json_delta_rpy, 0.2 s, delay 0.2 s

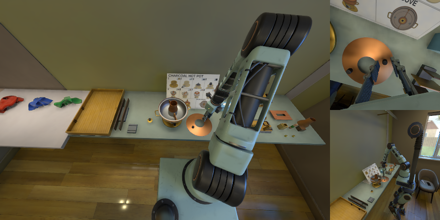R 442 -153 789, 1 0 -100, 58 -81 1, 41. Base. Camera -7 139 1493, 58 3 -81, 5 -100 0

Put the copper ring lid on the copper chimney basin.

{"arm": {"grip": 0.01}}
